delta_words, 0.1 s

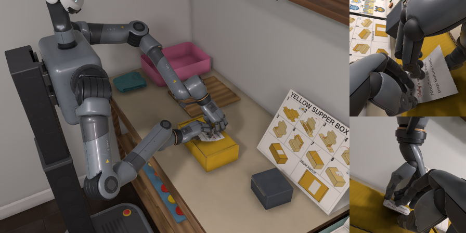R 61 1009 1184, 54 75 38, 74 -64 22, 22, tips 17 28 124, 25 66 125, 6 66 124, -14 65 121. L 111 1019 1230, 7 97 23, -70 -11 70, 15, tips 17 -31 124, 25 -62 124, 6 -63 124, -14 -64 121. Base. Camera 1123, -4 61 79, 100 6 0

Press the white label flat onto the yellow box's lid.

R right 2 down 1 tipaway 0 close 1t500501500i500500500m500500500r500500500 L left 1 down 12 tipaway 1 tipleft 1 open 12t500501500i502478503m500500500r500500500 B500500500
